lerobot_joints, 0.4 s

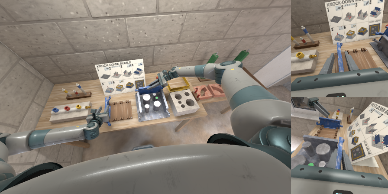R joints 70 35 -110 66 -20 45 -108, 654 -121 933, -1 82 -57, 100 2 0, 19. L joints 39 54 -97 128 -23 -77 -79, 507 255 936, 82 0 -57, 1 -100 1, 43. Torso joints 906. Base. Head -9 57. Camera 127 -11 1617, 53 -8 -84, -15 -99 0
{"right_j1.pos": 69.5, "right_j2.pos": 35.3, "right_j3.pos": -110.0, "right_j4.pos": 66.0, "right_j5.pos": -20.0, "right_j6.pos": 45.0, "right_j7.pos": -108.1, "right_grip.pos": 14, "left_j1.pos": 39.1, "left_j2.pos": 54.1, "left_j3.pos": -97.3, "left_j4.pos": 128.2, "left_j5.pos": -22.5, "left_j6.pos": -76.9, "left_j7.pos": -79.4, "left_grip.pos": 34, "t1.pos": 905.8, "forward.pos": 0.0, "left.pos": 0.0, "turn_left.pos": 0.0, "pan.pos": -8.7, "tilt.pos": 57.2}

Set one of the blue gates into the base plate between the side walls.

{"right_j1.pos": 69.6, "right_j2.pos": 35.1, "right_j3.pos": -110.6, "right_j4.pos": 65.8, "right_j5.pos": -19.2, "right_j6.pos": 44.8, "right_j7.pos": -108.7, "right_grip.pos": 0, "left_j1.pos": 39.1, "left_j2.pos": 54.1, "left_j3.pos": -97.3, "left_j4.pos": 128.2, "left_j5.pos": -22.6, "left_j6.pos": -76.9, "left_j7.pos": -79.4, "left_grip.pos": 34, "t1.pos": 906.4, "forward.pos": -0.1, "left.pos": 0.0, "turn_left.pos": 0.0, "pan.pos": -8.6, "tilt.pos": 57.1}
